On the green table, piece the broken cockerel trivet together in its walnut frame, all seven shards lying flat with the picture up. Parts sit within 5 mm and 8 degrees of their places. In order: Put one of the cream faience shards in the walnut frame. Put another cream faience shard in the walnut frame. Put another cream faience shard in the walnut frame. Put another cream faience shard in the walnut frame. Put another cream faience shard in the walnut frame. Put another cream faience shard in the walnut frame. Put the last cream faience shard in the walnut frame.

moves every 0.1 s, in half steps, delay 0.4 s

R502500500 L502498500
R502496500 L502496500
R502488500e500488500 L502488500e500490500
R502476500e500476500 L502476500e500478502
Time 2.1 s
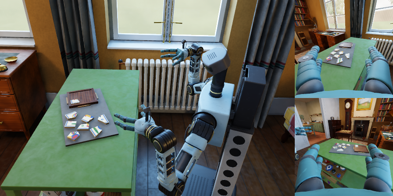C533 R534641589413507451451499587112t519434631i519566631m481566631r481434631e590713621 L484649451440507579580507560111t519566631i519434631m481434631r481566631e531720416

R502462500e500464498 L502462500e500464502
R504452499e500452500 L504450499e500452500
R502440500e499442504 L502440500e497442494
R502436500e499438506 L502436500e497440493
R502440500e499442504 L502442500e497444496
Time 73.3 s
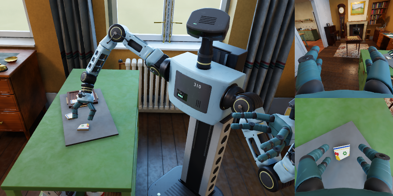C533 R414699507492578438401500512069t519457631i519543631m481543631r481457631e464594553 L567599365402507482482507598111t519566631i519434631m481434631r481566631e619670391

hold
hold
hold
hold
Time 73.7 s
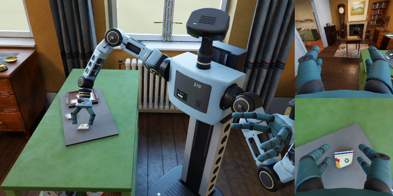C533 R415702503497578437400500506069t519457631i519543631m481543631r481457631e460597547 L567599365402507482482507598111t519566631i519434631m481434631r481566631e619670391

hold
R500512500
R500524498
R500530498
R500524500
R502514502
R502506502
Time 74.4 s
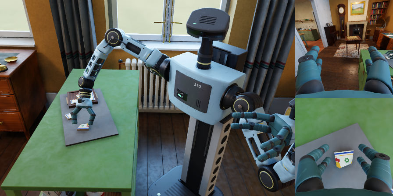C533 R415703503496578437400500506069t519457631i519543631m481543631r481457631e460598548 L567599365402507482482507598111t519566631i519434631m481434631r481566631e619670391

hold
hold
hold
R502498500t500511500i500488500m500488500r500512500
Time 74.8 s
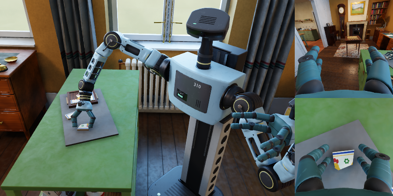C533 R414707503496578437400500506069t519457631i519543631m481543631r481457631e458601548 L566599365402507482482507598111t519566631i519434631m481434631r481566631e619670391

R504498497t500512500
Rt500512500i500488500m500488500r500512500
Rt500503500i500495500m500495500r500505500
Rt500502499i500496499m500494499r500506499
Ri500497499
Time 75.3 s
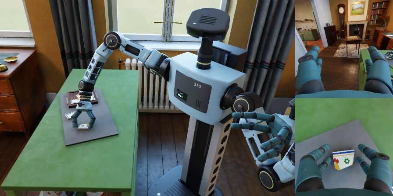C533 R415708502496578437400500506055t519465631i519536631m481536631r481464631e458602548 L567599365402507482482507598111t519566631i519434631m481434631r481566631e619670391

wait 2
R502494500
R502488502
R501476504
R498466511500504500500
R485458531500516500500
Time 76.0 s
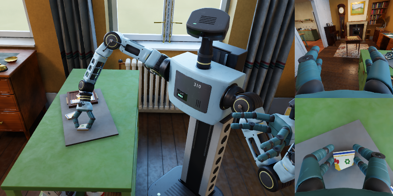C533 R415708502496578437400500506042t519470630i519529630m481533631r481467631e458602548 L567599365402507482482507598111t519566631i519434631m481434631r481566631e619670391

R474456556502530498500
R464462578501540496500
R459472587501544494500
R456480592499546494500
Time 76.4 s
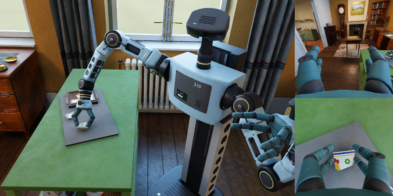C533 R414704503496578437400500507042t519470630i519529630m481533631r481467631e459599548 L567599365402507482482507598111t519566631i519434631m481434631r481566631e619670391

R456486592499546496500
R456488592499546496500
R458490591499546496500
R458492591499548496500
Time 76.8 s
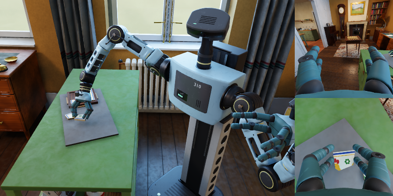C533 R409698514485578440404502527042t519470630i519529630m481533631r481467631e463594551 L567599366402507482482507598111t519566631i519434631m481434631r481566631e619670391

R456496592499548496500
R456498592499546496500
R458500593499546496500
R458500593499546496500
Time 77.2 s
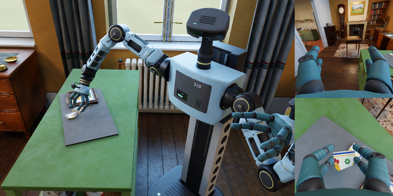C533 R400696530471578445415506553042t519470630i519529630m481533631r481467631e465594554 L567599366402507482482507598111t519566631i519434631m481434631r481566631e619670391

R458502593499548496500
R458504593497548496500
R460506593498546498500
R465510584498542498500
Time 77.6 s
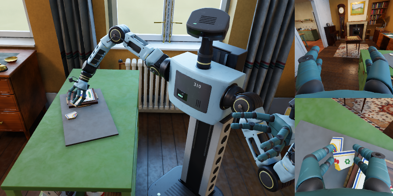C533 R392695547459579454434508574042t519470630i519529630m481533631r481467631e464596556 L567599366402507482482507598111t519566631i519434631m481434631r481566631e619670391

R469512573498538500500
R477514553498528500500
R486512535500518500500
R493508520
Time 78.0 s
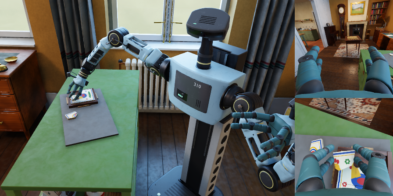C533 R384696563450580466457511590042t519470630i519529630m481533631r481467631e463601558 L567599366402507482482507598111t519566631i519434631m481434631r481566631e619670391

hold
hold
hold
hold
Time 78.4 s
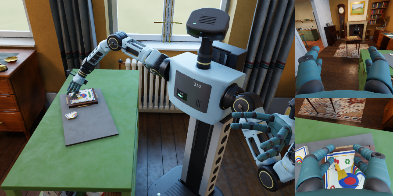C533 R379698574445579475475513596042t519470630i519529630m481533631r481467631e461606559 L566599366402507482482507598111t519566631i519434631m481434631r481566631e619670391

R502498500500502500500
hold
hold
hold
R504508499
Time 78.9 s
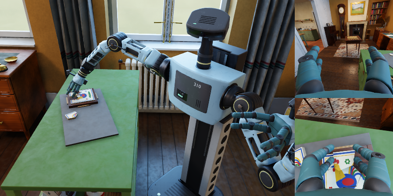C533 R379699575445580476476513596042t519470630i519529630m481533631r481467631e461607559 L566599366402507482482507598111t519566631i519434631m481434631r481566631e619670391

R504516497
R504520499498500502500
R502516500
R504510499
R504504497500500500500
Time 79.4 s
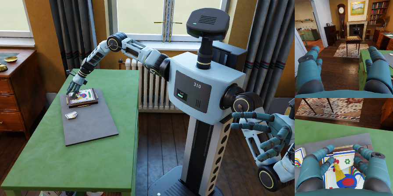C533 R379699575444580476477513596042t519470630i519529630m481533631r481467631e461607559 L567599366402507482482507598111t519566631i519434631m481434631r481566631e619670391

hold
hold
hold
hold
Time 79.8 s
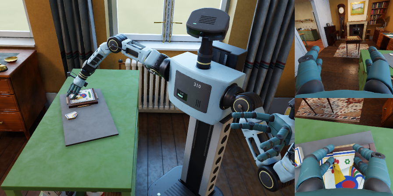C533 R379703575444579476477513596042t519470630i519529630m481533631r481467631e461610561 L566599366402507482482507598111t519566631i519434631m481434631r481566631e619670391

hold
hold
hold
hold
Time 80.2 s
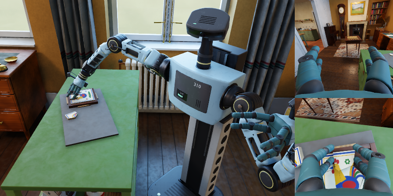C533 R379703575444579476477513596042t519470630i519529630m481533631r481467631e461610560 L566599366402507482482507598111t519566631i519434631m481434631r481566631e619670391

hold
hold
R504498501
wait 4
Rt500497501i500503501m500498500r500502500
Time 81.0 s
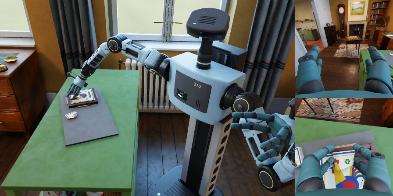C533 R379703575444579476477513596042t519470630i519529630m481533631r481467631e461610561 L566599366402507482482507598111t519566631i519434631m481434631r481566631e619670391

Rt500492501i500508501m500504500r500496500
Rt500490500i500512500m500507500r500493500
Rt500492500i500510500m500508500r500492500
Ri500507500m500506500r500494500
Rt500498500m500503500r500497500
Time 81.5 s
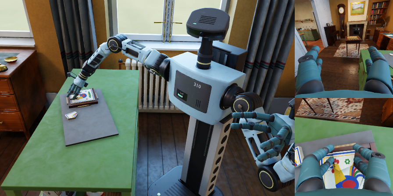C533 R379703575444579476477513596044t519469631i519529631m481533631r481467631e461610561 L566599366402507482482507598111t519566631i519434631m481434631r481566631e619670391

hold
hold
R502490500
R502482498
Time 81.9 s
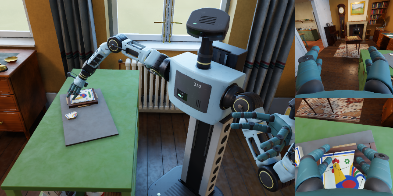C533 R379703575444579476477513596065t519459631i519541631m481541631r481459631e461610561 L567599366402507482482507598111t519566631i519434631m481434631r481566631e619670391

R504468489500498502500
R507458474503496504500
R515456438503490507500
R525462404506484509500
R531474380506478513500
